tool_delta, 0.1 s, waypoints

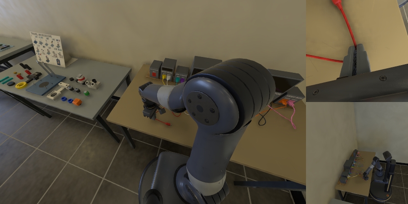R 6 563 313, 14 99 -8, -47 0 -88, 3. Base. Camera 593, 0 79 61, 100 0 0

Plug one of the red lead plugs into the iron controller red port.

R499500500500500499497 B500501500
